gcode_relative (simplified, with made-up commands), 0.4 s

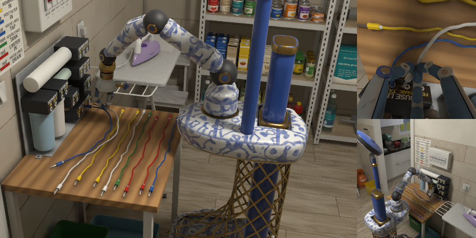R 588 -72 83, 9 -2 -100, 36 93 2, 2, tips 0 -13 146, 8 5 145, -3 5 142. Base. Camera -39 1747 1075, 14 -87 -48, -98 -18 4

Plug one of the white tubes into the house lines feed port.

G91 G1 X7.3 Y25.8 Z-19.2 A-0.8 B-0.5 C12.8 S0.0
